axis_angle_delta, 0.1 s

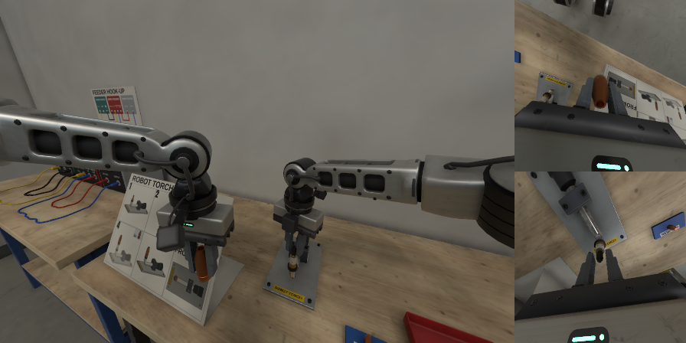R 509 4 135, 0 0 -100, -47 -88 0, 20. L 349 169 208, 0 0 -100, 0 100 0, 25. Base. Camera 131 20 478, 92 20 -34, 21 -98 0

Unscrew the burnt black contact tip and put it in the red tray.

right position: 0.0 0.0 0.0; rotation: 0.00 0.00 -1.00 28.5
left position: 0.0 0.0 0.0; rotation: -0.63 -0.64 -0.43 0.1; gripper: 0.0
base: 0.0 0.0 0.0
